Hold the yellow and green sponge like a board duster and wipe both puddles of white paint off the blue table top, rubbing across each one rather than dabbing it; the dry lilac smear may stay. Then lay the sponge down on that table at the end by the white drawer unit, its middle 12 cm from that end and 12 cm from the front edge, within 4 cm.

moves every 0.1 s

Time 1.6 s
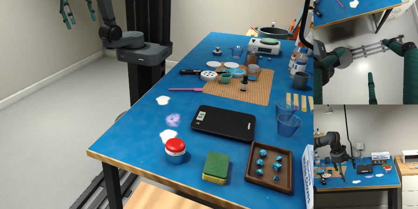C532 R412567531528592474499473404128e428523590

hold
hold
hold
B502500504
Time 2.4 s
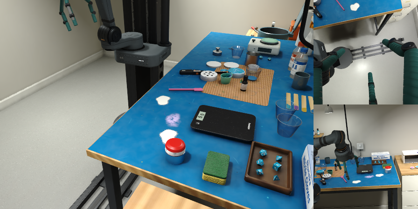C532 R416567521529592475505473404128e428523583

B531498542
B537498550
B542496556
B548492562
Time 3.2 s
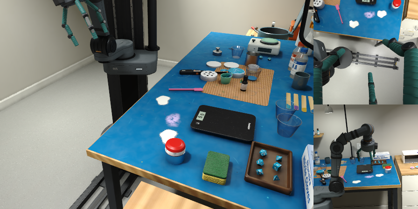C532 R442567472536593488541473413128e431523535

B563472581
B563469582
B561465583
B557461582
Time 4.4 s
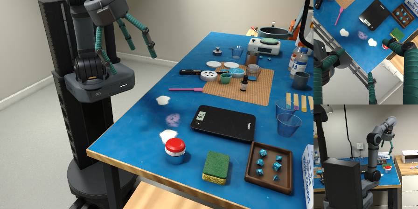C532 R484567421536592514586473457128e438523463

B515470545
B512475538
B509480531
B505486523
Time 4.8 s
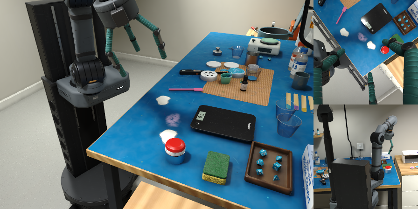C532 R490567419534592517590473467128e440523454

B503491514
hold
hold
hold
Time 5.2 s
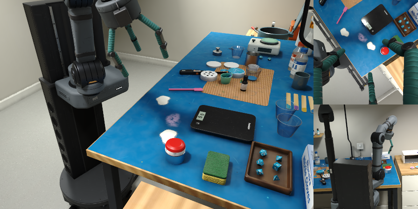C532 R490567419534592518591473468128e440523453

hold
hold
hold
hold
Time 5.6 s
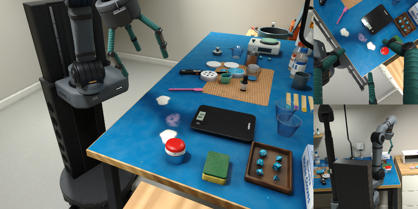C532 R490567419534592518591473468128e440523453

R505504497498499501500
R511508492496498503497
R521516486492496507500
R530523479488494510496
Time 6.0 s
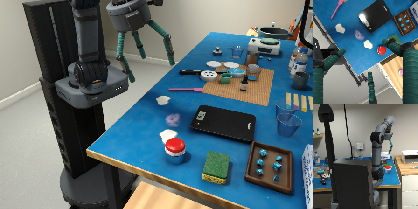C532 R496572415526596511594477475124e445524452

R537529474485493512500
R541532470483492513497
R543532469482491513500
R544532469482491513500
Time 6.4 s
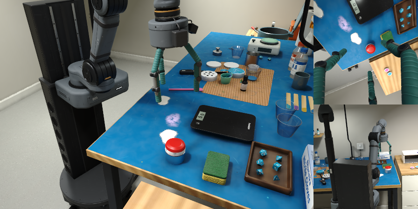C532 R514585402506599491599493490120e465528448

R544532468482491513500
R544531468481491513495
R545531468481491513500
R545530469481491513496
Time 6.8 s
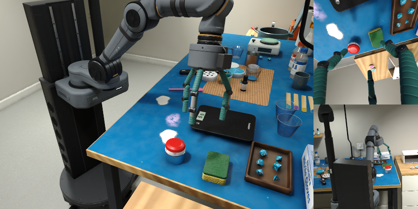C532 R532599389489593466599513503114e489540445

R541528471483492512500
R536523474485493510500
R525516481489494507500
R516510488493496504500
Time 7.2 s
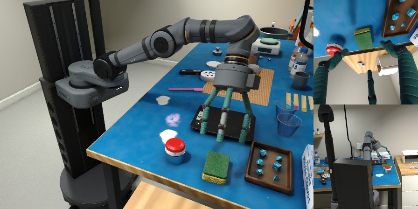C532 R545608380480584449596528508113e509560446

R508503493
hold
R501499499499500500500
hold
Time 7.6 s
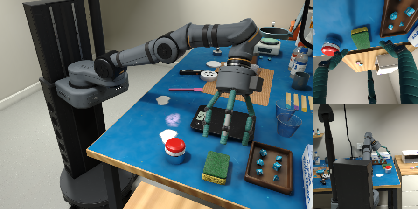C532 R546609378480582447596528508113e512565446

R501500500
hold
hold
R498505498500500500497
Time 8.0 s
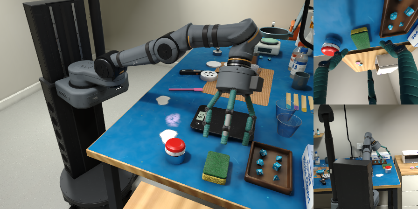C532 R546609378480582447596528508113e512565446

R496512496500500500494
R493522492
R492529490500500500496
R494528490
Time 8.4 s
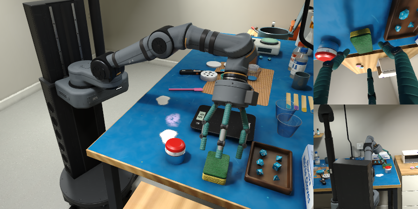C532 R543619375479582446595529508103e508560444

R496522492501499499497
R497516494
R497512495
R500507497500500500500
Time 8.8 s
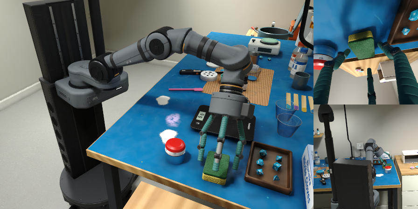C532 R542626372480582447595528509100e506560441

hold
R500500500
R499499500500500500460
R500500500500500500460
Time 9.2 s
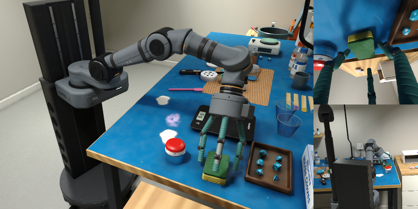C532 R542626372480582447595528509099e506561441

R500500500500500500460
R500500500500500500460
R500500500500500500460
R500500500500500500466
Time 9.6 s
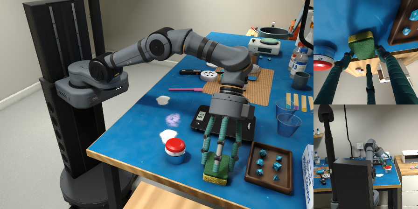C532 R542626372480582447595528509068e506561441

hold
hold
hold
hold
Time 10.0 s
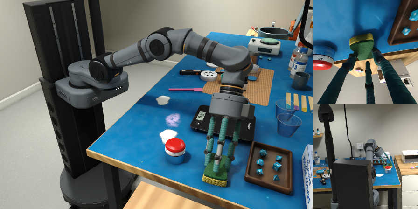C532 R542626372480582447595528509048e506561441

R500499500
R500493500
R500485500
R498472502
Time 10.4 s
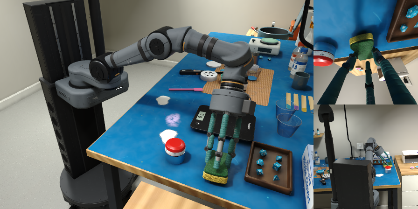C532 R542621372480582447595528509048e506560441

R495461504
R490457510
R486461514
R487471513
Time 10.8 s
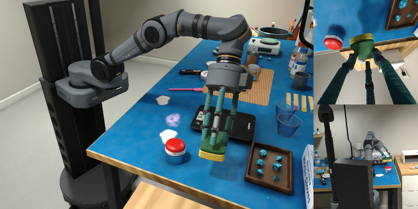C532 R538604377481582446596528509048e502552445

R491483509
R496493504
hold
hold
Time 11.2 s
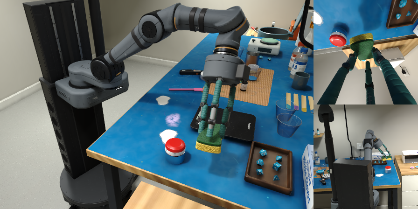C532 R536601378480582447595528509048e500548447

hold
R499500500 B499502498
B498507494
B495514488
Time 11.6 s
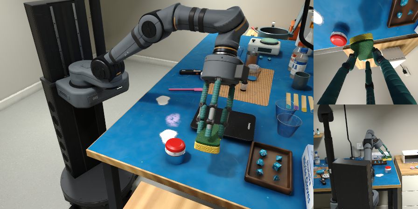C532 R535601378480582447596528507048e500548447

B492521481
B490529475
B487536469
B483542463
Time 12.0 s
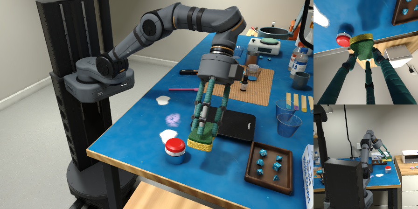C532 R530601381475582449596529500048e501548452

B479546459
B476551455
B473555451
B468557448
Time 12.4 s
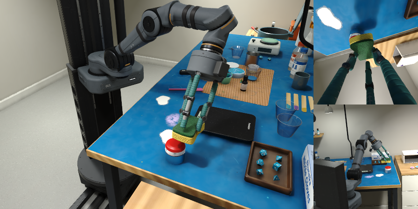C532 R520601390468582453595529486048e501548463

B465558446
B462558444
B458557444
B456556444
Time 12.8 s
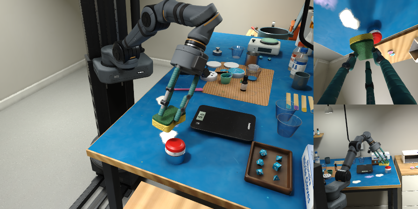C532 R505601404461582459591528470048e500548479

B455553445
B454548447
B455544450
B457540453
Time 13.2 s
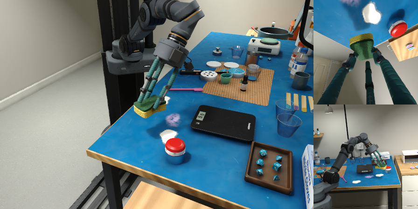C532 R490601422455582465585528456048e497548497

B459534456
B463529461
B468524466
B472519472
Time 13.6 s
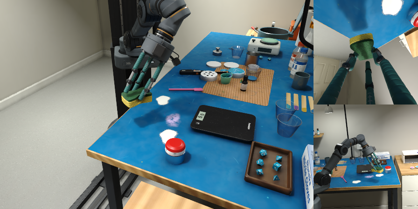C532 R479601436451582471580528447048e494548511

B478514478
B484510484
R500501499 B491506491
hold
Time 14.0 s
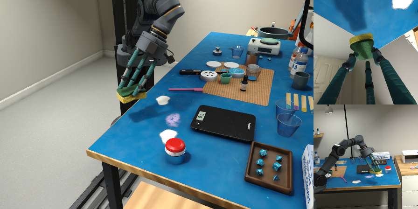C532 R474601442450582473578528444048e492548517

hold
hold
hold
hold
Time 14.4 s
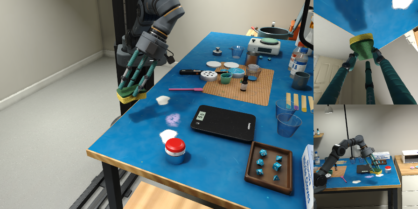C532 R474601442450582473578529444048e492548517

R504503505500497500500
R510506511500493500500
R519510521501487499500
R526515530501482499500
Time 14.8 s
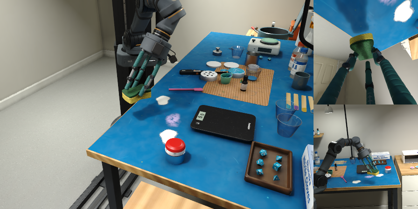C532 R480605448455583466585529456048e491541524

R533521538501478499500
R537524544502475498500e486476541
R536525543503474498500
R532525540503476498500
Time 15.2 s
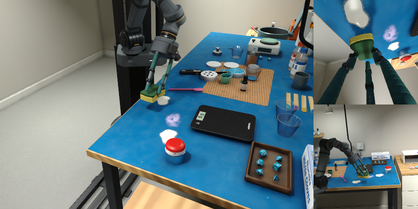C532 R496614465471584453596527490048e486530542

R528525533502484499500
R522524526502493500500
R515520517502498500500
R509515511
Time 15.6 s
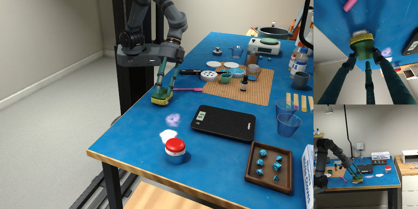C532 R505624475477584451596527501048e487529547

R504508506
hold
hold
R500500500
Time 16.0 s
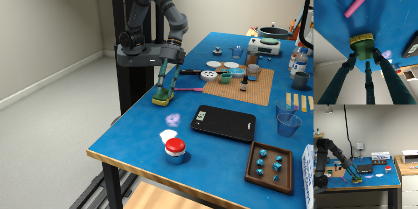C532 R505625476477585452596527501048e489529547

hold
R504504499
R507508499
R502508503
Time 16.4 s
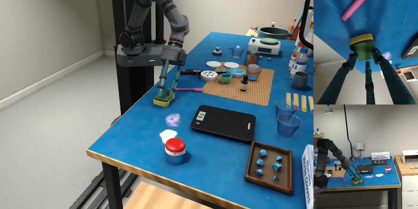C532 R507627476477585452596527501048e490530546

R494506508
R488504508
R487502505
R491502499501500500500
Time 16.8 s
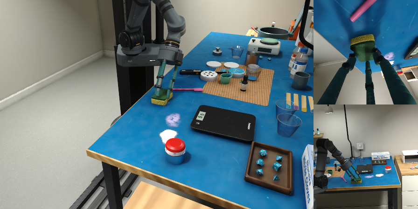C532 R503627479477585452596526501048e488529547

R496502493
R503502487
R510502484
R515502487
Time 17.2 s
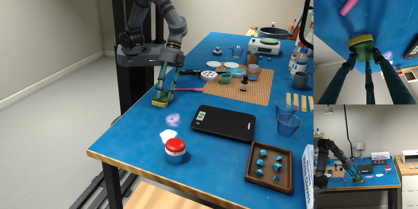C532 R505628474477585452596526501048e489531544

R515502493
R510501502
R502501510
R493502516
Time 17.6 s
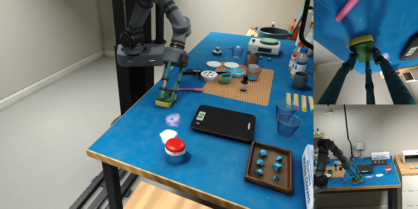C532 R509628474477585452596527501048e492531544

R484502520
R478502517
R478502510
R486502498
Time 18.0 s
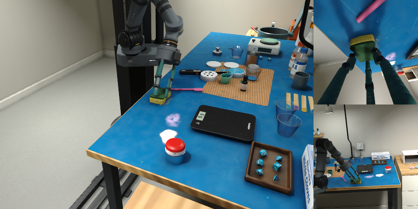C532 R502628481478585451597526501048e486528549

R497502487
R509503478
R520503474
R526502479
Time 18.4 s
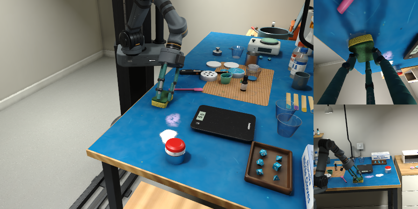C532 R506628472477585453596526501048e490531544

R525501488
R514501502
R501502515
R485501526
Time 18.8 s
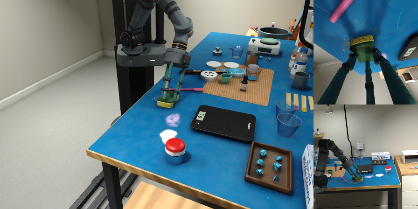C532 R510628474477585452596526501048e494532543

R473501531
R467502526
R470503516
R484503498
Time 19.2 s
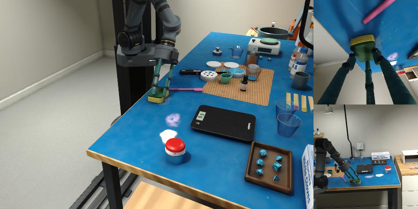C532 R499628483478585451597526501048e484527550

R500502483
R517502470
R530503465
R533503472
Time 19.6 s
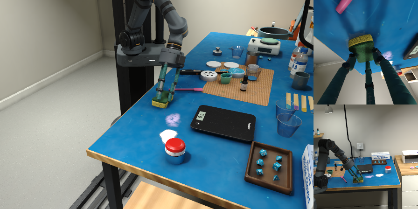C532 R507628471477585453596527501048e490531543

R528502484
R514501502
R499501517
R482501529
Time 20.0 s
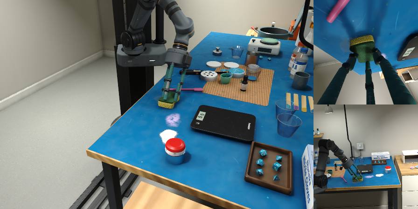C532 R511628474477585452596527501048e495532543

R469502535
R465502528
R469502516
R484503498
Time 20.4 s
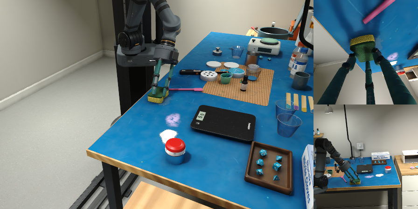C532 R499628483478585451597526501048e484527550

R500503483
R517503470
R530502465
R533502472
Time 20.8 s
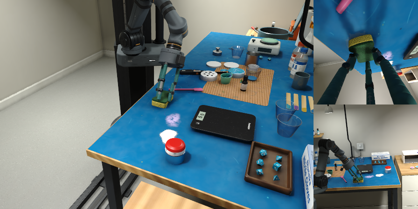C532 R507628471477585453596527501048e490531543

R529502483
R518502492
R508502496
hold
